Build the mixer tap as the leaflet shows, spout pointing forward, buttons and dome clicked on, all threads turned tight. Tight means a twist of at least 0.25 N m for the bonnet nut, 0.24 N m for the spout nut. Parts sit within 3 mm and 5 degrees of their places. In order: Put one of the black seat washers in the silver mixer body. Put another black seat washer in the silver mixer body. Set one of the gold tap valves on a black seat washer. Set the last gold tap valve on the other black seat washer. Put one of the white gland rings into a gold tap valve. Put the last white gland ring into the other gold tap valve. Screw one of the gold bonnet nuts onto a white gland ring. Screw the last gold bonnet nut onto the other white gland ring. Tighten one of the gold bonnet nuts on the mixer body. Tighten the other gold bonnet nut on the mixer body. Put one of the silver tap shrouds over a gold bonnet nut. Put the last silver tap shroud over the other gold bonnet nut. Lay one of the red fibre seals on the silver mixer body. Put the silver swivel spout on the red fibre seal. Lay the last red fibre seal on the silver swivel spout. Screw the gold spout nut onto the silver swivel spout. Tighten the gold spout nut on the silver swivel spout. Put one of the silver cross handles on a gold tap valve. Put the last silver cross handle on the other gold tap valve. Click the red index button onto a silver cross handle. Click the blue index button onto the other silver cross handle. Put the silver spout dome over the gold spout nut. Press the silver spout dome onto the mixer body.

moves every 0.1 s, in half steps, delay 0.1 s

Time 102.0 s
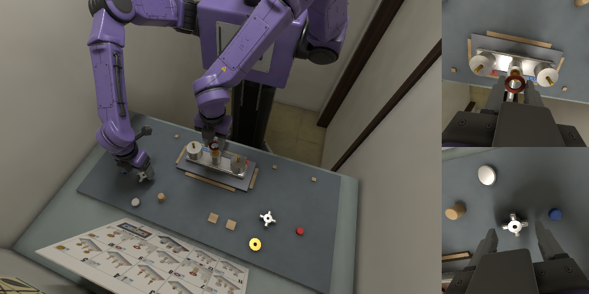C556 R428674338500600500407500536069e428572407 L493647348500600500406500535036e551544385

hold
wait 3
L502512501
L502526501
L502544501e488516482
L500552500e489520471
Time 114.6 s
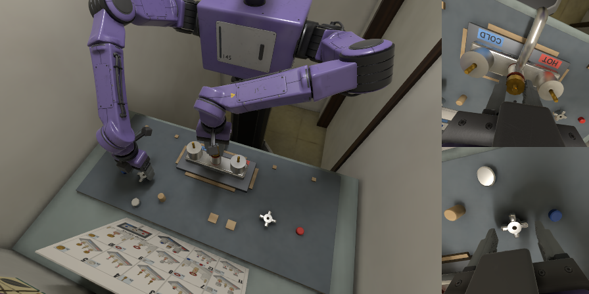C556 R428674338500600500407500536069e428572407 L493656348500600500593500463032e573577346

L500504500500634500500
L500504500500632500500
L500504500500628500500e511550485
L500504500500612500500
L500504500500588500500
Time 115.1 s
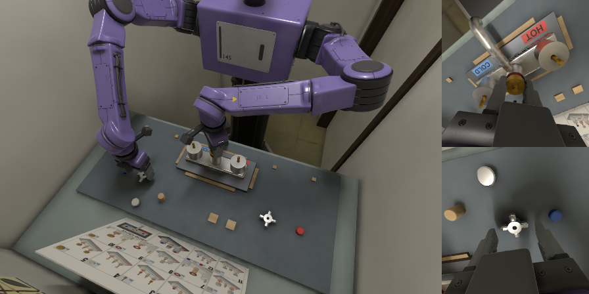C556 R428674338500600500407500536069e428572407 L493657348500600500527500404032e575586343

L500504500500556500500
L500504500500528500510
L500504500500508500500
L500502500500494500500
L502500501500474500500
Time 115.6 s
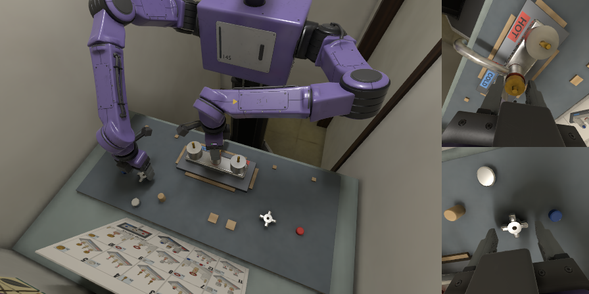C556 R428675338500600500407500536069e428572407 L493657348500600500504500400042e576589342

L502498501500452500500e498486504
L499498502498420499500
L500500500498392499500e492466509
L500500500500374500500
L500500500500368500500
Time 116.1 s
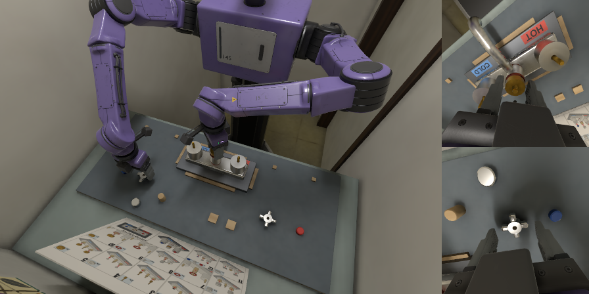C556 R428674338500600500407500536069e428572407 L493657348500600500558500419042e574583344

L500500500500366500500e488454517
L500498500500366500500
L500500500500364500500
L500500500500364500500e482450525
L500500500500364500500
